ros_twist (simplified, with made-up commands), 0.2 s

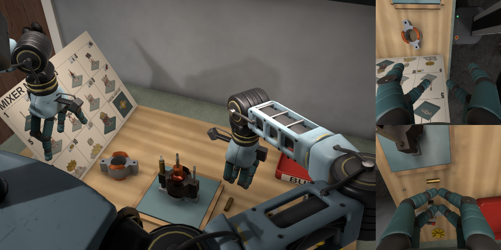R 487 -231 111, 0 0 -100, 98 -19 0, 0, tips 19 -9 130, 19 6 130, -19 7 131, -19 -7 131. L 392 194 211, 0 -1 -100, -100 6 0, 112, tips 19 64 132, 19 -71 129, -19 -24 131, -19 24 131. Base. Camera -116 -324 780, 72 27 -64, 34 -94 -1

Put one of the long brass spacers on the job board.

right_twist: {linear: {x: 0.010, y: 0.022, z: -0.010}, angular: {x: 0.00, y: 0.01, z: -1.82}}
right_gripper: {position: 0.021}
right_thumb: {thumb_x: 0.000, thumb_y: -0.037, thumb_z: 0.004}
right_index: {index_x: 0.000, index_y: 0.044, index_z: 0.003}
right_middle: {middle_x: 0.000, middle_y: 0.045, middle_z: 0.001}
right_ring: {ring_x: 0.000, ring_y: -0.049, ring_z: 0.006}
left_twist: {linear: {x: 0.000, y: 0.000, z: 0.000}, angular: {x: 0.00, y: 0.00, z: 0.00}}
left_gripper: {position: 0.112}
left_thumb: {thumb_x: 0.000, thumb_y: 0.000, thumb_z: 0.000}
left_index: {index_x: 0.000, index_y: 0.000, index_z: 0.000}
left_middle: {middle_x: 0.000, middle_y: 0.000, middle_z: 0.000}
left_ring: {ring_x: 0.000, ring_y: 0.000, ring_z: 0.000}
cmd_vel: {linear: {x: 0.000, y: 0.000}, angular: {z: 0.00}}
